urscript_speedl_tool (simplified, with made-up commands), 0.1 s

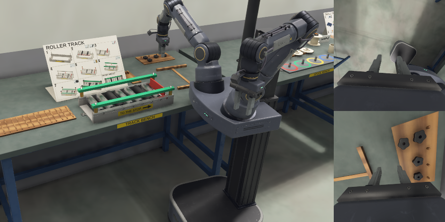R 19 906 2354, 0 100 -2, -35 2 94, 44. L 310 648 1191, 0 100 0, -68 0 73, 43. Base. Camera 981, 3 49 87, 100 -6 0

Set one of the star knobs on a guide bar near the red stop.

right: speedl(in_tool([-0.117, 0.196, 0.026, 0.00, -0.01, 0.08]), a=5)
right: rq_move(152)
left: speedl(in_tool([0.000, 0.000, 0.000, 0.00, 0.00, 0.00]), a=5)
left: rq_move(155)
set_base([0.000, 0.000, 0.00])
